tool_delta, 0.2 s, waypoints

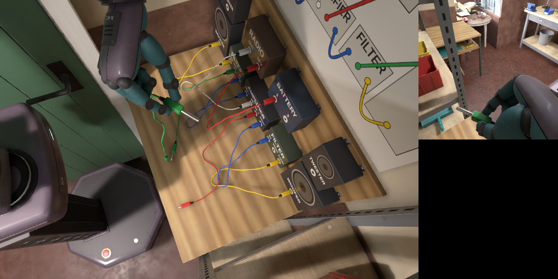R -47 355 172, 49 83 -27, -49 1 -87, 2, tips 16 35 124, 16 58 126, 7 45 63, -10 43 56, -22 42 51. Base. Camera 892, 4 95 30, 100 -4 0

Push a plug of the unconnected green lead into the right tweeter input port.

R500500500500500499498t502511496i501490497m500500500r501499500l501499501 B500500500
